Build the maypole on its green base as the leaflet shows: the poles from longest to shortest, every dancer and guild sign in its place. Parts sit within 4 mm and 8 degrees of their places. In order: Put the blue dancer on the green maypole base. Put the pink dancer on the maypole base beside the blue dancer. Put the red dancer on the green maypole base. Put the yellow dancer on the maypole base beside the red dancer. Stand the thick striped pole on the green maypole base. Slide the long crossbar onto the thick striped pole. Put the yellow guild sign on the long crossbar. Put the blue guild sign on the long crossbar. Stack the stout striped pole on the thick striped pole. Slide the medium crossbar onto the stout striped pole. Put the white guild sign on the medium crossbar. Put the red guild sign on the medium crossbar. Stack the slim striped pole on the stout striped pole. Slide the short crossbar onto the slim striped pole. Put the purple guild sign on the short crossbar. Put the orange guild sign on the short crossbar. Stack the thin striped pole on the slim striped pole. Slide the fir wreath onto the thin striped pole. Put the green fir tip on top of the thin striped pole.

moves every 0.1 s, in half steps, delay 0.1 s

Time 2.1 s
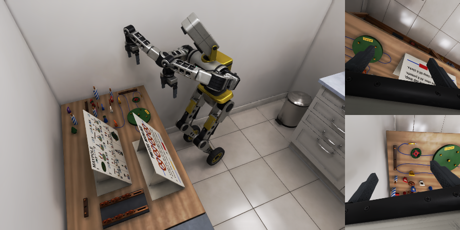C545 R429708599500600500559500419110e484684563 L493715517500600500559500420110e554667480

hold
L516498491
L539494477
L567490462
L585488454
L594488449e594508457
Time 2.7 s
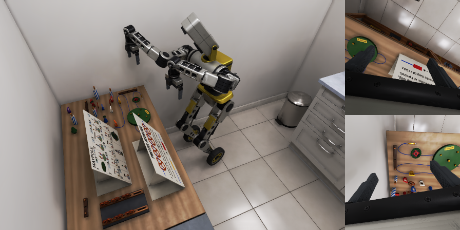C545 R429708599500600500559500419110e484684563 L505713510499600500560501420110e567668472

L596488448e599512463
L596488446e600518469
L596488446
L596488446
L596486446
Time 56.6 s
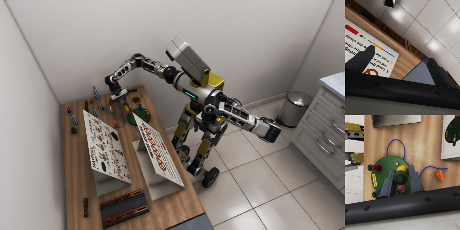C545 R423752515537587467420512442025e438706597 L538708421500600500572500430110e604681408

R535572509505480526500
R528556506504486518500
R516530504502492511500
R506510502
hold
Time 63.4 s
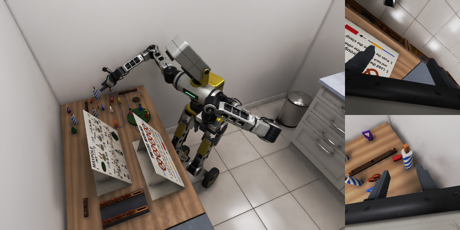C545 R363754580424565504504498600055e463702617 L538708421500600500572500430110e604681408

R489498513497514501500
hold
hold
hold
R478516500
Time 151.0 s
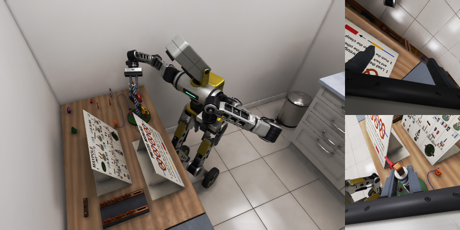C545 R437714526504563422400499495021e468722617 L539708421499600500572500431110e604681408

hold
R499514497
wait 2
R500494500
R500476500
R499456497
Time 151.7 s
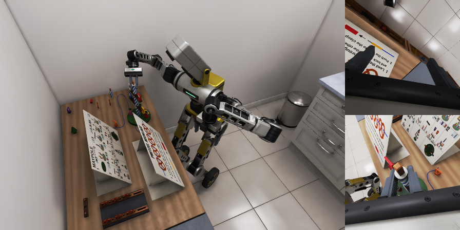C545 R437713526504564423400499494021e466720616 L539708421500600500572500431110e604681408

R501450498
R496450500
R489452502e467482485
R476460502e466484483
R467470502501500498500
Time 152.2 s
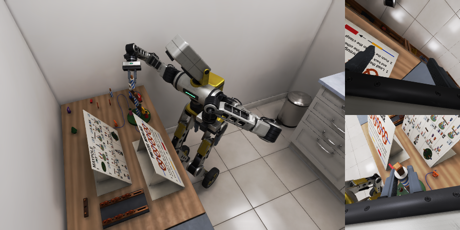C545 R436702526504564423400499494021e459716614 L539708421500600500572500431110e604681408

R476484502
hold
R500500500
hold
R502504501
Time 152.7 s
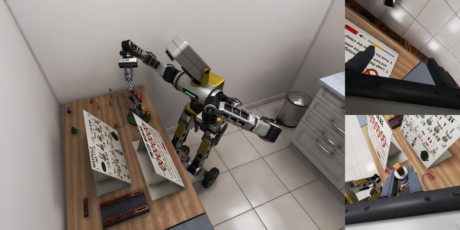C545 R431697526505564424400500494021e455714612 L539708421500600500572500431110e604681408

R513518499499500502500
R524532498497500501500
R526540499
R522542500
R513540499
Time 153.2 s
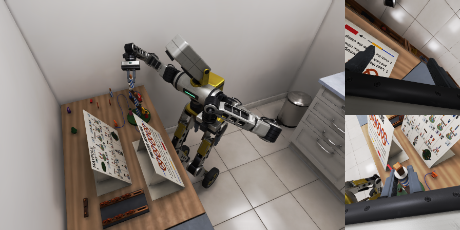C545 R435703526504563423400500494021e460717614 L539708421500600500572500431110e604681408

R506538500
R502534501
R500530500e519518507
R500522500
R500514500
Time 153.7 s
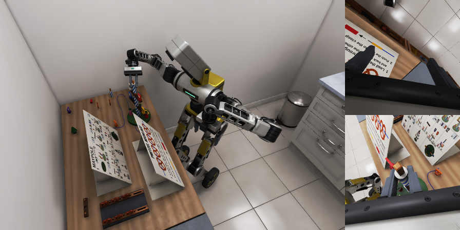C545 R437713526504563423400500494021e467721617 L539708421500600500572500431110e604681408

R500510500
R500510500
R500506500
hold
hold
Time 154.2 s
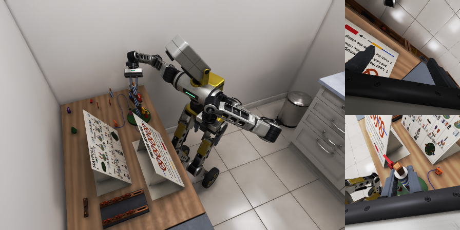C545 R437716526504563423400500494021e468722617 L539708421500600500572500431110e604681408

hold
R500508500
R500514500
R500512500
R500508500499500502515
hold
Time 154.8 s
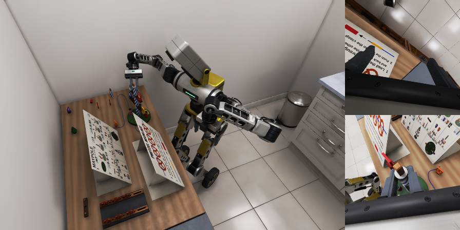C545 R437718526504563423400500494022e470723618 L539708421500600500572500431110e604681408

hold
hold
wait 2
R499484519
R498468540
R498454557
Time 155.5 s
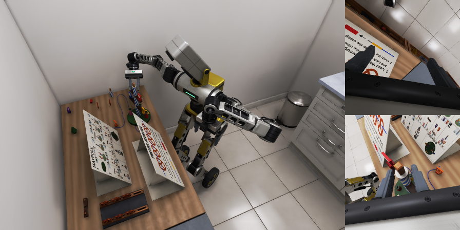C545 R437717527504563423400499494036e470723618 L539708421500600500572500431110e604681408

R495446564e493504495
R491430563
R488420553501500498500
R487422534
R488436515
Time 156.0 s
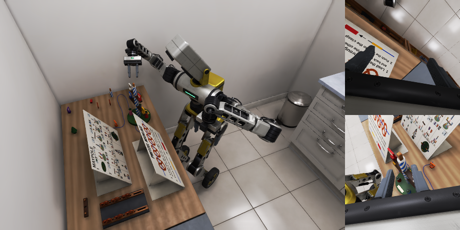C545 R435699544504563423400499495036e465719616 L539708421500600500572500431110e604681408

R492464503500500500500
R496488499
R498498499
hold
hold
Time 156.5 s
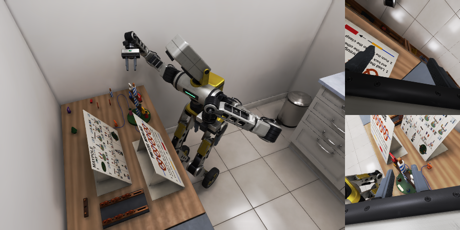C545 R434692545504563423400499495036e461717615 L539708421500600500572500431110e604681408

Re509490505
Re526480516
Re533468519
Re539466521
Re540462519
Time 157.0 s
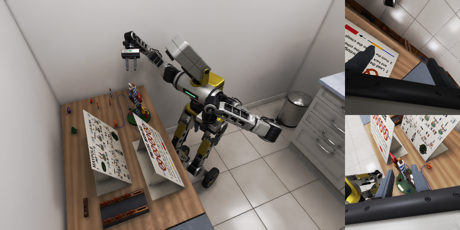C545 R434692544504563423400499495036e468711619 L539708421500600500572500431110e604681408

Re542458518
Re546452515 Le502498501
Re546452513
Re548448509
Re547444505
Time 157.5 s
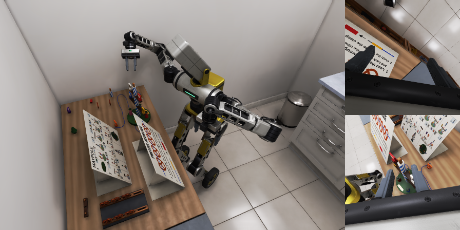C545 R434692544504563423400499495036e479698622 L539708421500600500572500431110e604680408

Re547442501
Re545434494
Re545434489
Re540436485
Re538434480
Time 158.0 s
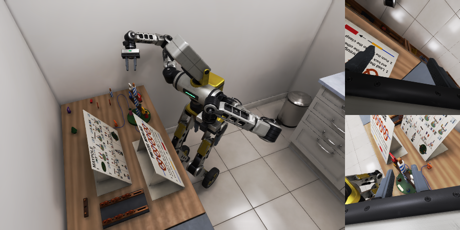C545 R434692544504563423400499495036e489684621 L539708421500600500572500431110e604681408

Re535434475
Re530438471
Re522454476
hold
hold
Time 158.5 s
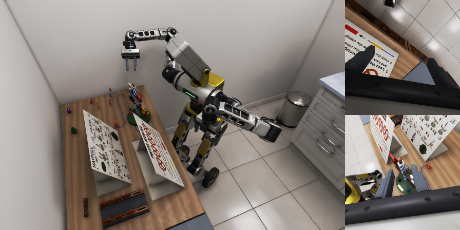C545 R434692544504563423400499495036e497668615 L539708421500600500572500431110e604681408

hold
B500500504
B499500512
B499500522
B499500532
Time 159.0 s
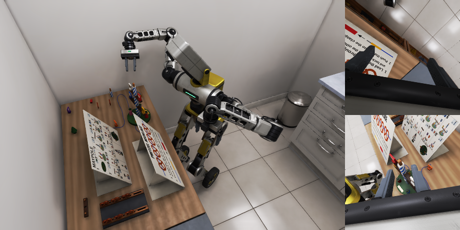C545 R433692542505563423400499493036e496668614 L541708421500600500574500432110e606681409

B498500541
B497500549
L502500501 B497500556
R501500498 B497500563
L503500499 B497500569
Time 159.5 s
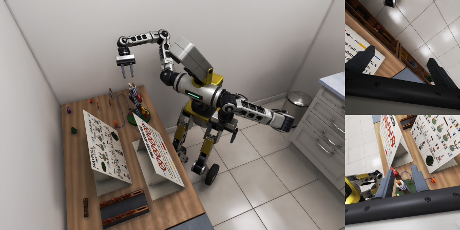C545 R432692523519563425403499475036e482668606 L559708423500600500584500446110e623681421

B497500574
B497499578
B496499581
B496500582
R500500500 B496500582
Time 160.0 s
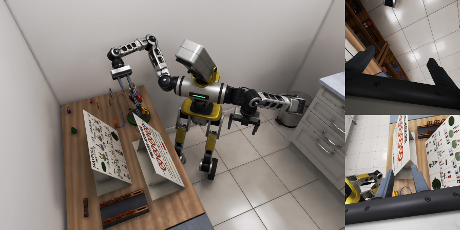C545 R438692490542563434416500446036e458668582 L590708435500600500597500475110e654681455

B496500581
B496500580
B496500577
B497499572
B497499567
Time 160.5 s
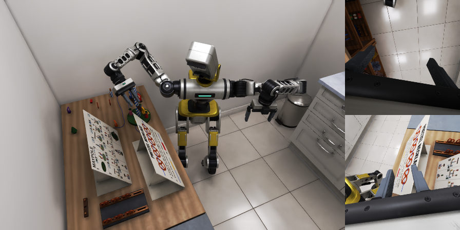C545 R451692464557563448433499426036e447668561 L612708451500600500600500501110e667681485

B497500561
B497500554
L500500500 B498500546
R498500501 L498500499 B499500537
B499500528
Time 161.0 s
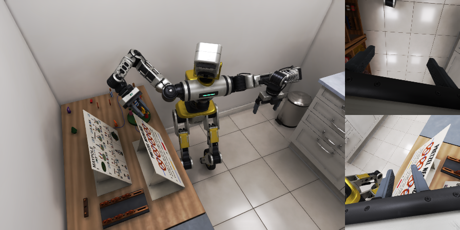C545 R466692446567563461450499413036e441668538 L626708468500600500597500523110e673681516

B499500519
R498500502 B499500509
L500500498 B503500502
B512500501
R500500498 B523500502
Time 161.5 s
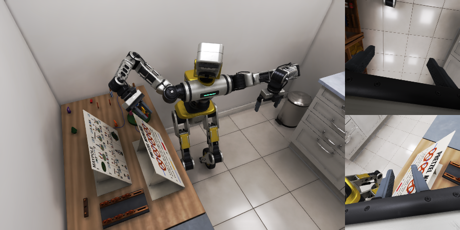C545 R469692443569563463453499412036e441668533 L629708470500600499596500526110e673681519

B534500503
B544500503
B552500504
B558500505
B563501505
